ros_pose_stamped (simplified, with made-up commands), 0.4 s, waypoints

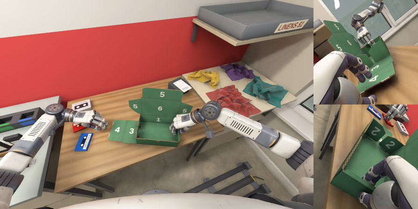R 421 -130 790, 0 7 -100, 11 99 7, 3, tips 15 39 123, 22 57 125, 6 57 125, -10 43 56, -22 41 51. L 465 276 802, -7 -57 -82, 5 82 -57, 31, tips 15 -24 124, 24 -70 125, 6 -70 125, -10 -40 66, -22 -39 60. Base. Camera 126 -3 1380, 65 -3 -76, -5 -100 0
right_pose: {position: {x: 0.4207, y: -0.1304, z: 0.7902}, orientation: {x: -0.056, y: -0.998, z: -0.035, w: 0.002}}
right_gripper: {position: 0.0034}
right_thumb: {thumb_x: 0.0146, thumb_y: 0.0390, thumb_z: 0.1227}
right_index: {index_x: 0.0222, index_y: 0.0573, index_z: 0.1254}
right_middle: {middle_x: 0.0065, middle_y: 0.0575, middle_z: 0.1251}
right_ring: {ring_x: -0.0105, ring_y: 0.0430, ring_z: 0.0557}
right_little: {little_x: -0.0220, little_y: 0.0415, little_z: 0.0510}
left_pose: {position: {x: 0.4654, y: 0.2764, z: 0.8024}, orientation: {x: -0.037, y: -0.953, z: 0.300, w: 0.028}}
left_gripper: {position: 0.0313}
left_thumb: {thumb_x: 0.0146, thumb_y: -0.0238, thumb_z: 0.1243}
left_index: {index_x: 0.0240, index_y: -0.0699, index_z: 0.1252}
left_middle: {middle_x: 0.0061, middle_y: -0.0703, middle_z: 0.1251}
left_ring: {ring_x: -0.0099, ring_y: -0.0402, ring_z: 0.0661}
left_little: {little_x: -0.0216, little_y: -0.0393, little_z: 0.0597}
base: {forward: 0.0000, left: 0.0000, turn_left: 0.000}

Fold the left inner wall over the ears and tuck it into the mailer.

right_pose: {position: {x: 0.4204, y: -0.1364, z: 0.7832}, orientation: {x: -0.056, y: -0.996, z: -0.065, w: 0.002}}
right_gripper: {position: 0.0000}
right_thumb: {thumb_x: 0.0192, thumb_y: 0.0694, thumb_z: 0.1069}
right_index: {index_x: 0.0203, index_y: 0.0399, index_z: 0.1178}
right_middle: {middle_x: 0.0052, middle_y: 0.0427, middle_z: 0.1180}
right_ring: {ring_x: -0.0107, ring_y: 0.0433, ring_z: 0.0555}
right_little: {little_x: -0.0215, little_y: 0.0414, little_z: 0.0510}
left_pose: {position: {x: 0.4653, y: 0.2720, z: 0.7704}, orientation: {x: -0.039, y: -0.954, z: 0.298, w: 0.026}}
left_gripper: {position: 0.0315}
left_thumb: {thumb_x: 0.0147, thumb_y: -0.0235, thumb_z: 0.1244}
left_index: {index_x: 0.0240, index_y: -0.0701, index_z: 0.1252}
left_middle: {middle_x: 0.0060, middle_y: -0.0700, middle_z: 0.1249}
left_ring: {ring_x: -0.0098, ring_y: -0.0402, ring_z: 0.0659}
left_little: {little_x: -0.0214, little_y: -0.0393, little_z: 0.0598}
base: {forward: 0.0001, left: -0.0003, turn_left: 0.000}
